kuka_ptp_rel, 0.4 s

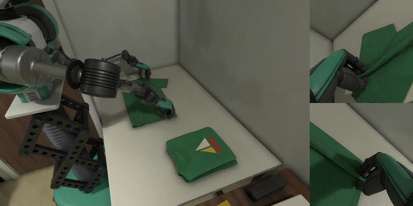R joints 86 34 -126 91 -149 43 -82, 524 -137 796, 0 1 -100, 100 0 0, 18, tips 15 30 124, 21 64 125, 4 63 125, -12 59 122, -28 61 109. L joints 12 15 -2 89 14 -61 3, 532 278 796, 0 -1 -100, -100 -1 0, 14, tips 15 -31 124, 21 -59 126, 4 -61 125, -12 -58 122, -28 -61 109. Torso joints 325. Base. Camera 305 -790 1419, 20 76 -62, 95 -31 -8

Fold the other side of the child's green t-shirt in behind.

R: PTP_REL {A1 -0.07, A2 0.51, A3 0.02, A4 1.13, A5 -0.76, A6 0.64, A7 0.57}
R: GRIP(7.0)
R: SET_thumb({thumb_x 0.2, thumb_y 4.4, thumb_z -0.2})
R: SET_index({index_x 0.0, index_y -4.6, index_z 0.1})
R: SET_middle({middle_x 0.0, middle_y -4.9, middle_z -0.1})
R: SET_ring({ring_x 0.0, ring_y -6.3, ring_z 0.1})
R: SET_little({little_x -0.2, little_y -6.4, little_z 0.1})
L: PTP_REL {A1 -0.80, A2 0.14, A3 0.19, A4 0.94, A5 0.08, A6 -0.15, A7 0.07}
L: GRIP(0.0)
L: SET_thumb({thumb_x 0.1, thumb_y -4.9, thumb_z 0.0})
L: SET_index({index_x 0.0, index_y 5.1, index_z 0.0})
L: SET_middle({middle_x 0.0, middle_y 6.2, middle_z -0.1})
L: SET_ring({ring_x 0.0, ring_y 7.3, ring_z 0.1})
L: SET_little({little_x -0.2, little_y 7.3, little_z 0.1})
